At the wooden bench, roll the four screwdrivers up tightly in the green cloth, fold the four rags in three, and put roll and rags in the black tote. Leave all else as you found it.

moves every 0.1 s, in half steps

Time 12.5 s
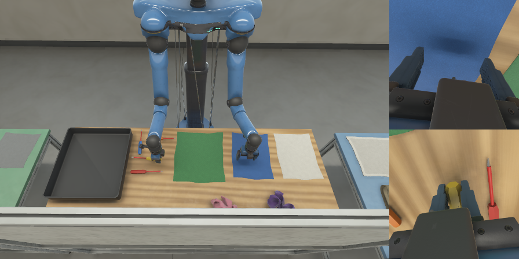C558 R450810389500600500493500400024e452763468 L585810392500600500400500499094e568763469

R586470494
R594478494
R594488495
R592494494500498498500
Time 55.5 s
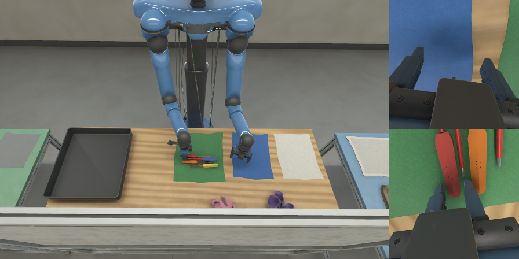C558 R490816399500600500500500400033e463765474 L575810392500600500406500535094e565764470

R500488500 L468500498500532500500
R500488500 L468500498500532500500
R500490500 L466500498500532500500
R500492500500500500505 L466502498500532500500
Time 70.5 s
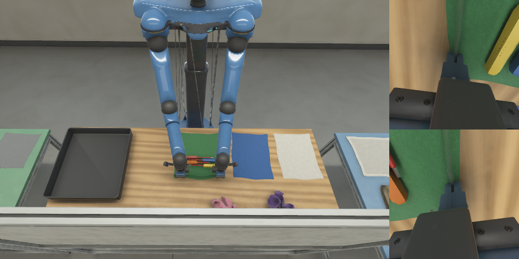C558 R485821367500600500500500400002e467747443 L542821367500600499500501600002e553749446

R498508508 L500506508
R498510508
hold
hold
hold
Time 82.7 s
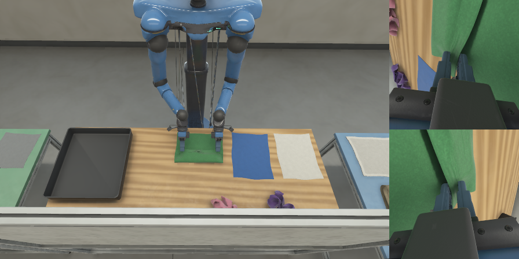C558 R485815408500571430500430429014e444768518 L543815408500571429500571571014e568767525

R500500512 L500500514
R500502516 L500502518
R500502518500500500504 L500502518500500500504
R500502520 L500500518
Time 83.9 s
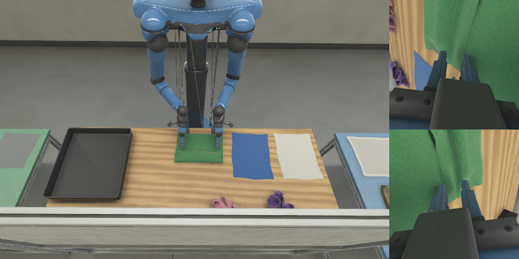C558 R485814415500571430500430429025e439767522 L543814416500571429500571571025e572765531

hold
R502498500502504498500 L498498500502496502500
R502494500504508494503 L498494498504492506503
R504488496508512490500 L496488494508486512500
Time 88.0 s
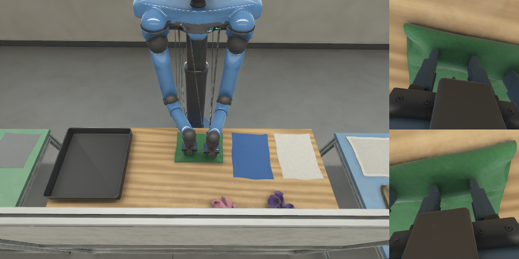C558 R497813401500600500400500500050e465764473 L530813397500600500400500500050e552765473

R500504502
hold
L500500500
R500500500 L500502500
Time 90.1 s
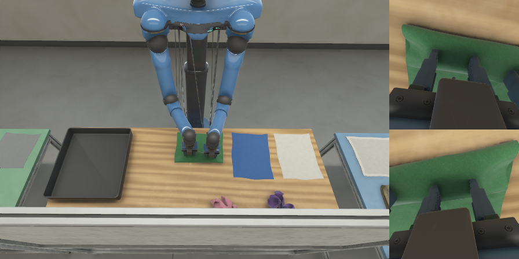C558 R497815401500600500400500501050e465765474 L530815397500600500400500500050e552765473

R500506490 L500502488
R500506486 L500502484
R500504482 L500504482
R500506482 L500504482
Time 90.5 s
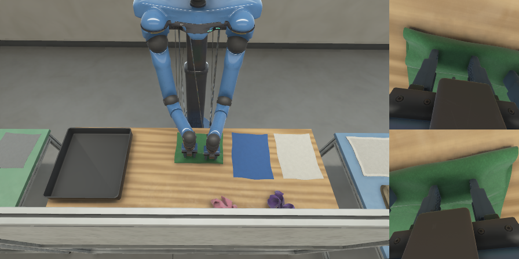C558 R497815398500600499400500501050e466764471 L531815394500600500400500500050e552764471

R500506482 L500504482
R498506484 L500504484500500500500
R498506482 L500504484
R500506482 L500506482
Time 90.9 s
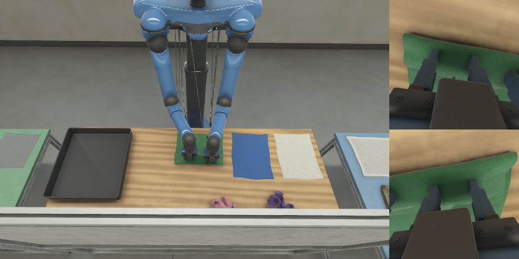C558 R497815394500600499400500500050e467762468 L531815390500600500400500500050e551762467

R498506482 L500506482
R498506482 L500504482
R498506484 L500506484
R498506488 L500506488
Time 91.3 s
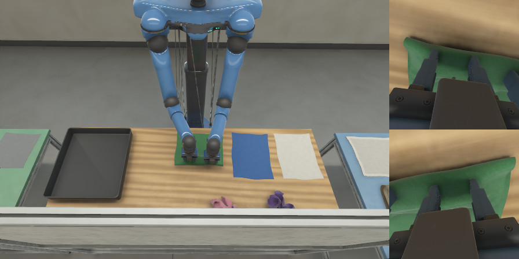C558 R497815390500600499400500501050e468761465 L531815387500600500400500500050e551761464

R498506492 L500504492
hold
hold
hold
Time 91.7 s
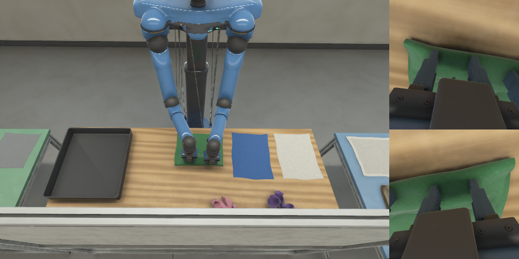C558 R497815390500600499400500501050e468760464 L531815386500600500400500500050e550760463

hold
R498506502 L500504504
R498506506 L500504508
R498506512 L500504512
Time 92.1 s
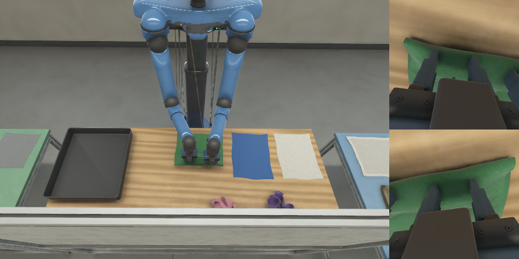C558 R497815390500600499400500501050e468761465 L531815387500600500400500500050e550761464

R498506516 L500504516
R500506520 L500504518
R500506522 L500504520
R498508520 L500504520
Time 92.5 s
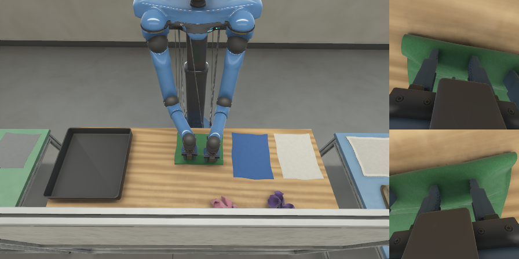C558 R497815394500600499400500501050e467762468 L531815391500600500400500500050e551762467

R498508520 L500504520
R500508520 L500504520
R500508520502500500500 L500504520
R498508520 L500504520
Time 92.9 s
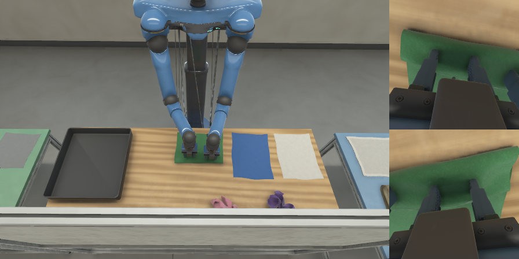C558 R497815399500600499400500501050e466764472 L531815395500600500400500500050e552764471

R500508520 L500504520
R500508518 L500506516
R500508514 L500504514
R500508508
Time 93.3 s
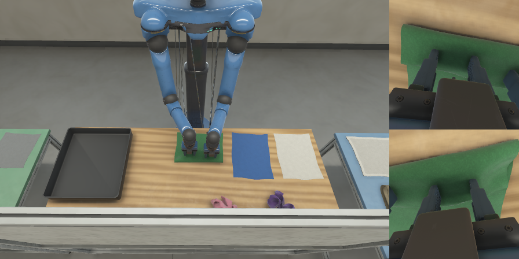C558 R497815402500600500400500500050e465765474 L530815398500600500400500500050e552765474

R500508504
hold
hold
hold
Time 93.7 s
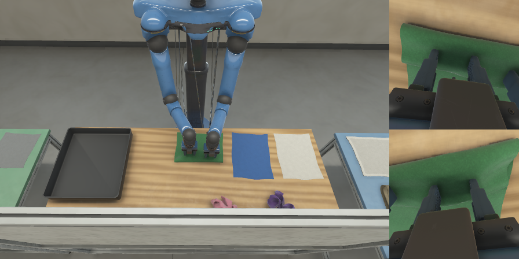C558 R497815402500600500400500500050e465765475 L530815398500600500400500500050e552765474

L500504502
R500506504 L500506506
R500506510 L500504508
R500506514 L500504514
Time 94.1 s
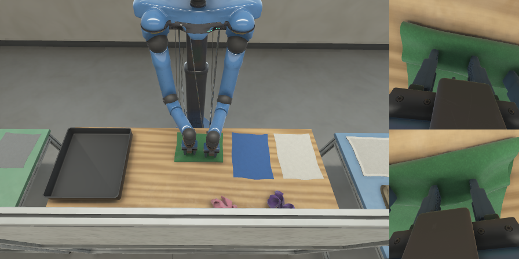C558 R497815403500600500400500500050e465765475 L530815399500600500400500500050e553765475

R500506516 L500504518
R500506518 L500504520
R500506520 L500506520
R500508520 L502506520
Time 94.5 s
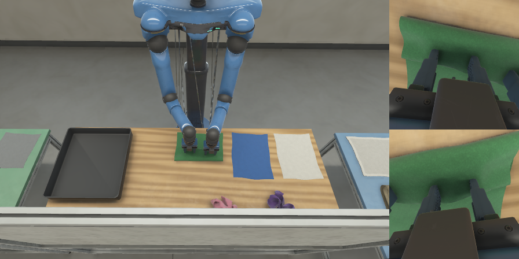C558 R497815407500600499400500500050e464766479 L530815403501600500400501500050e553766479

R500506520 L502504520
R500506520 L500506518
R500508518 L500506518
R500508520 L500506520
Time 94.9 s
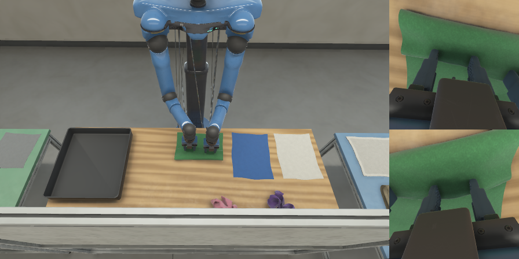C558 R497815411500600499400500501049e463767482 L530814407501600500400501500050e554767482

R500508520 L500506520
R500508516 L502506516
R500508510 L502506512
hold
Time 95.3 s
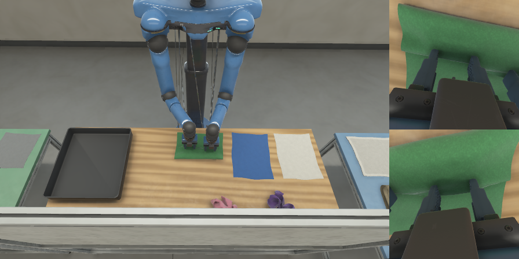C558 R497815414501600499400501501049e462768485 L530814410500600499400500500050e555768485

R500508502 L500506502
hold
hold
hold
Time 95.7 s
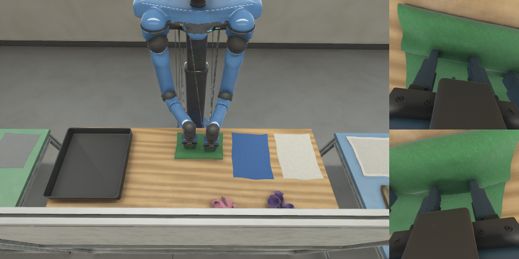C558 R497815414500600499400500501049e461768485 L530814410500600499400500500050e555768485

R498504500 L502502502
R498498500 L502496500
R500492498 L502490498
R500484492502498502500 L500486492
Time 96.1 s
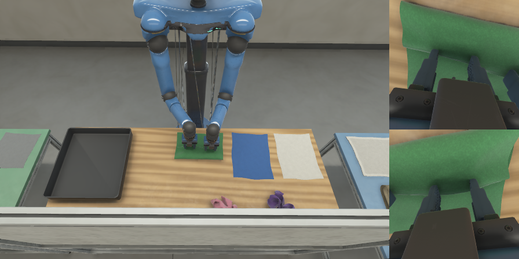C558 R497814414500600500400500500050e462768485 L531813410500600500400500500050e555768485

R500484484 L500486482
R498490474 L500490472
R498496464 L500496466
R500500460 L500500460
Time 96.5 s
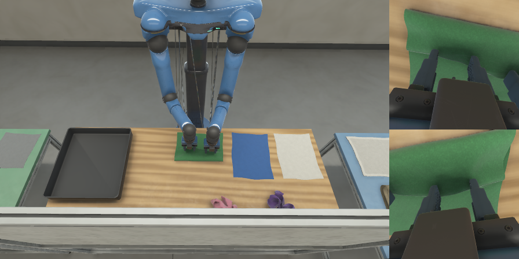C558 R497812407499600501400499500050e464767479 L531811403500600500400500500050e554767479

R500504462 L500504464500502502500
R500508468 L500508470
R500510482 L500510482500500500500
R500510494 L500510494
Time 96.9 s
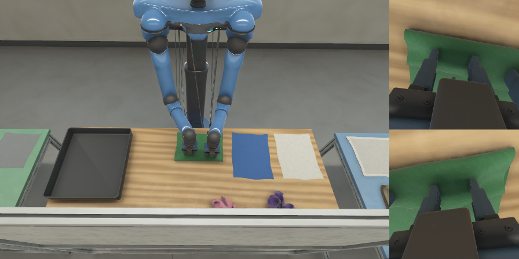C558 R497814402499600501400499500050e465765474 L531813398500600501400500501050e552765474

R500508498 L498508500
R500506500 L498506500
L500504500
hold
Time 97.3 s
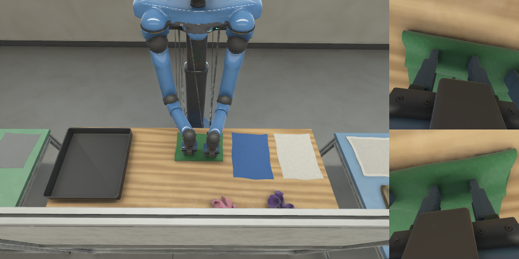C558 R497815401499600500400499500050e465765474 L531814398500600501400500500050e552765474

hold
hold
R500502500 L500500502
R500504500
hold
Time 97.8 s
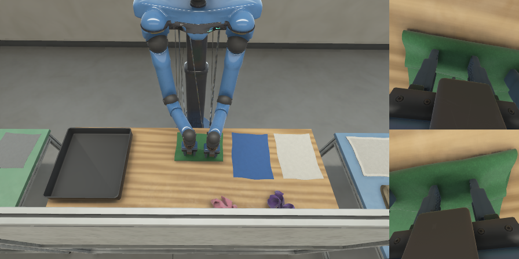C558 R497815401500600500400500500050e465765474 L531815398500600501400500500050e552765474

R500506502 L500502500
hold
hold
R500506502 L500500502
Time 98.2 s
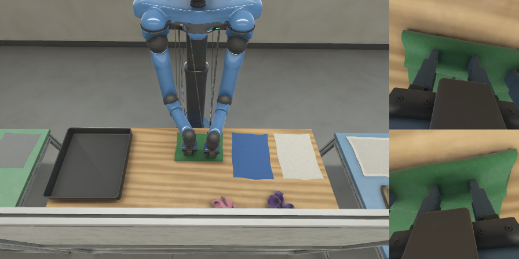C558 R497815401500600500400500500050e465765474 L531815398500600500400500500050e552765474

R500506506 L500502506
R500506514 L500502510
R500506518 L500500516
R500506520 L500502520
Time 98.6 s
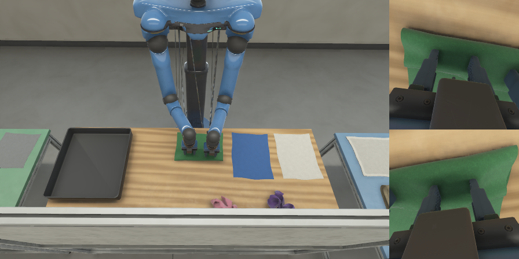C558 R497815404500600500400500500050e465765476 L531815400500600500400500501050e553766476

R500506522 L500502520
R500506522 L500502520
R500508522 L500504520
R500508522 L500504518
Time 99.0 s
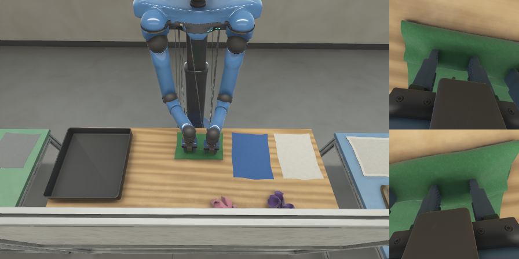C558 R497815408500600500400500500049e463766479 L531814405500600500400500500050e554767480

R500506522 L502504520
R500506522 L502504520
R500506522 L500504520
R500506522 L500504520
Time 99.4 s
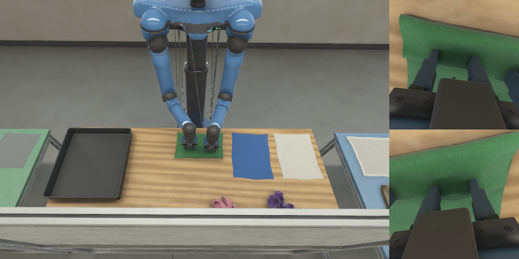C558 R497815412500600500400500500049e462768483 L531814409500600500400500500050e555768484

R500506522 L500506520
R498508522 L500506520
R500508522 L502506520
R500508522 L502506520
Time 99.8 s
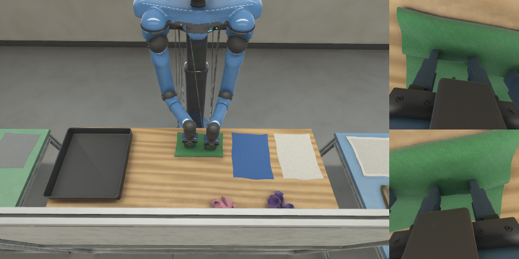C558 R497814417499600500400499500050e461768487 L531814413499600500400499500050e556769488

R498508520 L500506520
R498508520 L500506520
R500508522 L502506520
R500506522 L502504520
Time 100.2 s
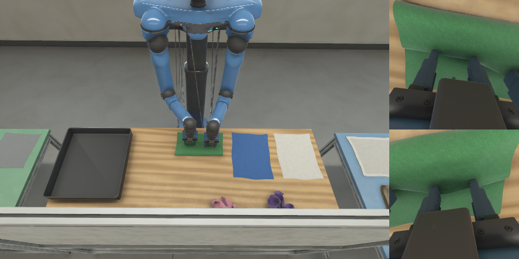C558 R497815421499600500400499499050e459769490 L531815418499600500400499500050e557769492

R498506520 L500504518
R500504516 L500502516
R500502514 L500502514
R500502510 L500502510
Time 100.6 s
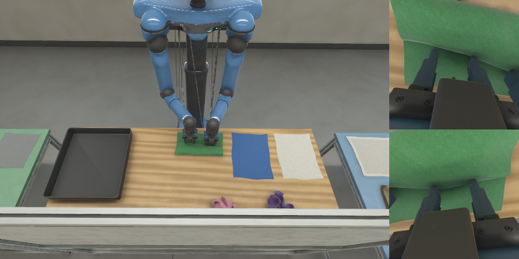C558 R497816425499600500400499500050e458769493 L531816421500600501400500500050e558770495

hold
hold
hold
R500496500 L500496500
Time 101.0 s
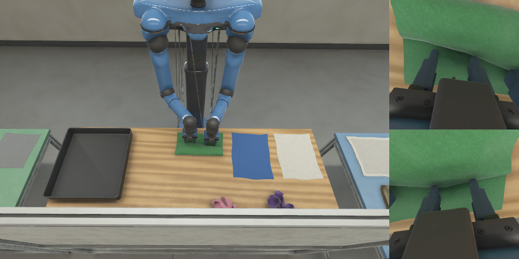C558 R497816425499600500400499500050e458770494 L531816422500600501400500500050e558770496

R500490502 L500490500
R500482502 L498482502
R500478502500502498500 L498478504
R500480502 L500480502
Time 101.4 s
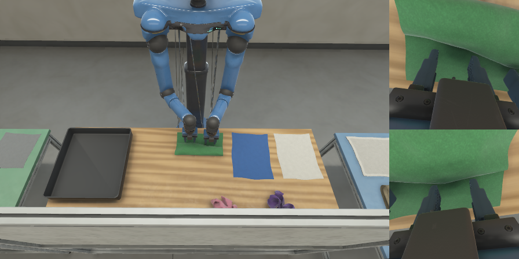C558 R497812426500600500400500500050e458769493 L531812422500600500400500500050e558770495

R500484498 L500486496498498500500
R500488484 L500490482
R500492468 L498492466500500500500
R500496458 L500496458
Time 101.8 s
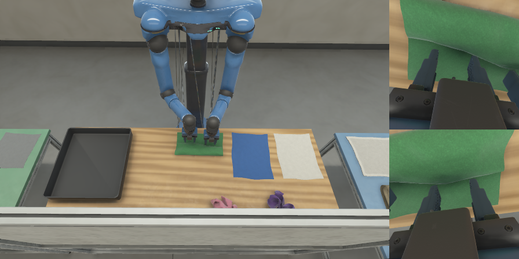C558 R497810423500600500400500501050e459769490 L530810419500600500400500500050e557769492

R500498454 L500498454
R500500454 L500500452
R500502454 L500502454
R500502460 L500504460
